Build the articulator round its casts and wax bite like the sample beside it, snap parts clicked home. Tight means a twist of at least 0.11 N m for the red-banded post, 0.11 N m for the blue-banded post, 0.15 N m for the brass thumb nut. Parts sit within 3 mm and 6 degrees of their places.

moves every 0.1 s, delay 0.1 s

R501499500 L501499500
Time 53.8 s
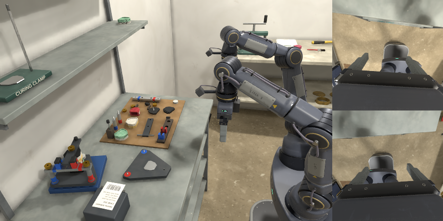C533 R561643514500600500526500597110e631617525 L542645430500600500526500597110e602617389

R501497500 L501497500
R501490500e499491500 L501490500e499491500
R501481499e500482500 L501481500e500482500
R501477499e500478500 L501477499e500478500
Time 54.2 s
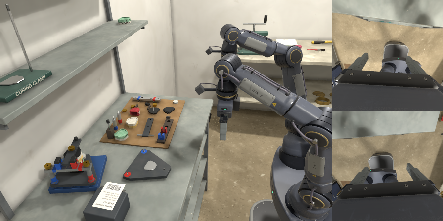C533 R561640514500600500526500597110e631616524 L542641430500600500526500597110e601615389

R501477500e499479500 L501477499e500479501
R501480500e500479500 L501480500e500479500
R501487500e502483501 L501487501e501484499
hold
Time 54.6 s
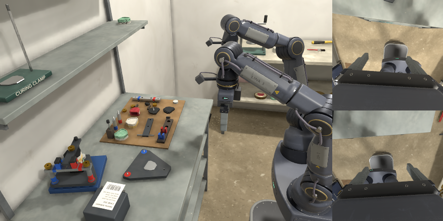C533 R561631514500600500526500597110e631607524 L542633430500600500526500597110e601606389

L501499499
hold
hold
hold
B500500499
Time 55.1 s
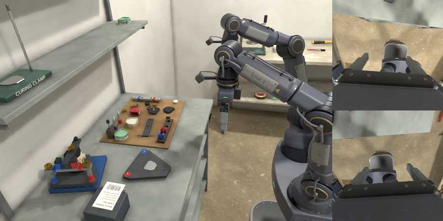C533 R561631514500600500526500597110e631605525 L542632430500600500526500597110e602604389

B501501495
B503503488
B505504480
B506505474
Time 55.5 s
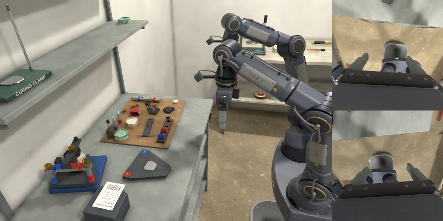C533 R562630515500600500528500596110e632605525 L541632432500600500528500596110e600604389

B507506467
B509508461
B510509456
B512510450
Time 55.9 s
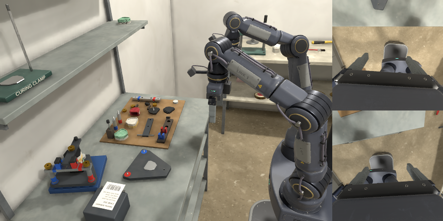C533 R565630523500600500538500592110e635605524 L536632442500600500538500592110e591604393

B513510444
B515511438
B516512434
B517514430
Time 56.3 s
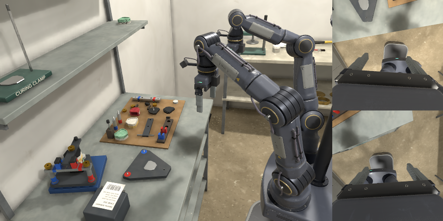C533 R572631534500600500554500584110e641605524 L529632459500600500554500584110e575604401

B517514426
B518515422
B519515421
B520515417
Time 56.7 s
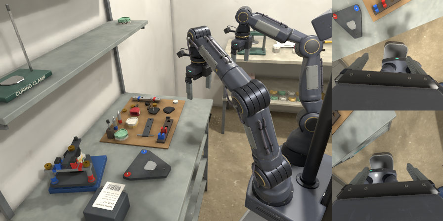C533 R584631546500600500571500570110e649605521 L525632483500600500571500570110e558604415

B520515416
B520516415
B520516413
B520515416
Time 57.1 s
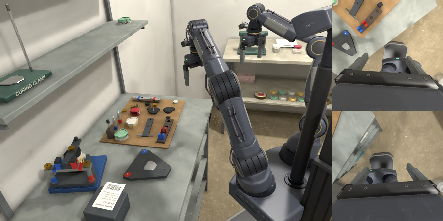C533 R600630557500600500587500550110e657605515 L528632511500600500587500550110e542604437

B520515418
B520516417
R500500499 B519515419
B519515420
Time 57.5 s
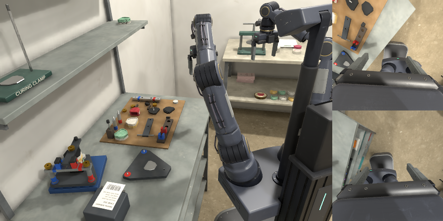C533 R618631562500600500596500527110e663605509 L536632536500600500596500527110e532604461

B518514425
B517514428
B516513432
B515512436
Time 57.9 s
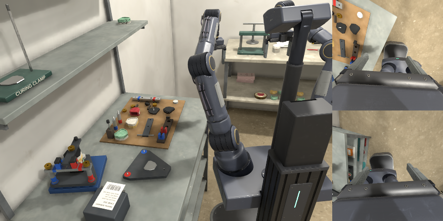C533 R635631564500600500600500504110e667605501 L550632556500600500600500504110e528604485

B514511441
B513510445
B511509452
B510508457
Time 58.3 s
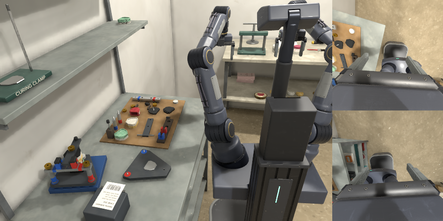C533 R649631562500600500599500487110e668605494 L563632570500600500599500487110e530604504

B508507464
B507506470
B505505476
B504504482
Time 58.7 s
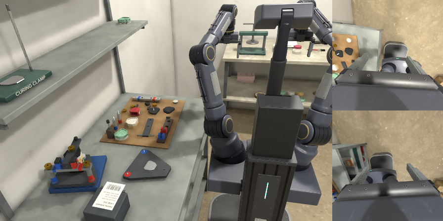C533 R656631560500600500597500477110e669605490 L572632576500600500597500477110e532604515

B502502490
hold
hold
hold
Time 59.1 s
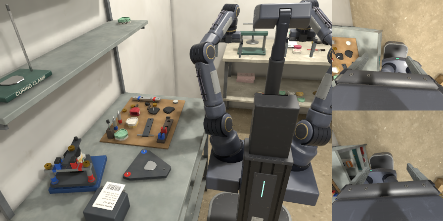C533 R658631559500600500597500474110e669605489 L574632578500600500597500474110e533604519

hold
L498497499
L496494498500499500500
L494493497
L495494498e506497495
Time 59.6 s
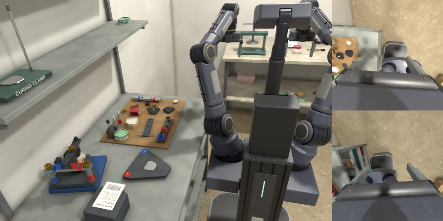C533 R658631559500600500597500474110e669605489 L573631577500600500597500475110e533604518

L495495499499499500500e514495490
L494493497500499500500e515494487
L479495493501496500500e497496483
L460501489501493500460e476500481
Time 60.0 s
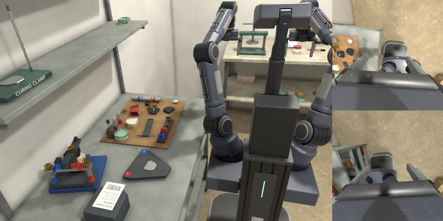C533 R658631559500600500597500474110e669605489 L571629577500600499597500476110e537602515

L446507486500489500460
L442511485500487500460
L442513485500485500500
L442514485500484500460
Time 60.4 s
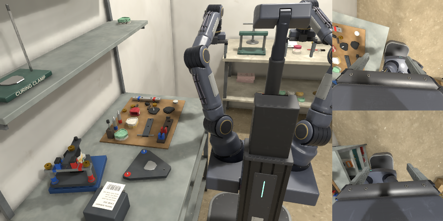C533 R658631559500600500597500474110e669605489 L551631571500600500600500490099e523604505

L443514485500483501460
L443515485500482501472
L443516485500481500500
L444516485500481500500e481512479
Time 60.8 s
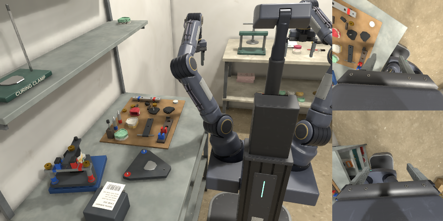C533 R658631559500600500597500474110e669605489 L525638564500600500599500516057e510609494

L444516485500481501500e484511480
L442516485500480501500e489509481
L442517485500479500500e493507483
L444517485500479500500e496505486
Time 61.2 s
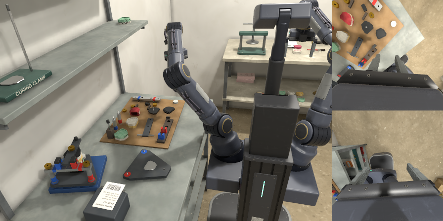C533 R658631559500600500597500474110e669605489 L501645558500600500590500544042e503614484

L444518485500480501500e498503490
L444518485500480501500e500501495
L443519485500480501500e499501499
L444519486500481501500e497501504
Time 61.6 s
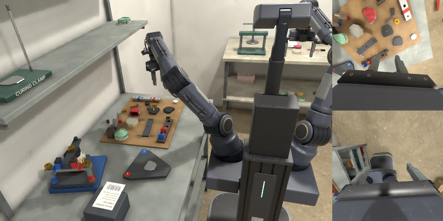C533 R658631559500600500597500474110e669605489 L476654551501600500572500569042e502615480

L444520486501482501500e492504508
L445519487501483501500e486510509
L444521486500484501500e478516509
L446521487500485500500
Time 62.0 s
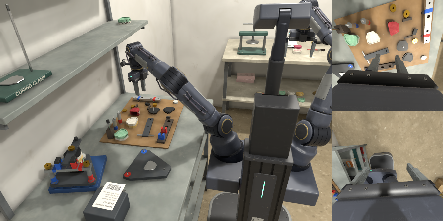C533 R658631559500600500597500474110e669605489 L452663544500600500550500587042e498618482

L449522488501487500500
L453522489501489501500
L463521491500492501500
L473519493500494501500
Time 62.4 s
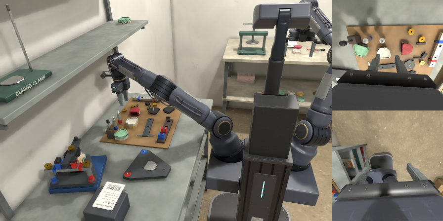C533 R658631559500600500597500474110e669605489 L430673538501600500532499595042e486628486

L485515497
L495512499
L500508500
L501505500
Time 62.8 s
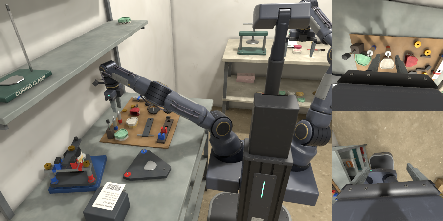C533 R658631559500600500597500474110e669605489 L422680536500600500526500596042e482633487

L501502500
hold
L501500499
hold
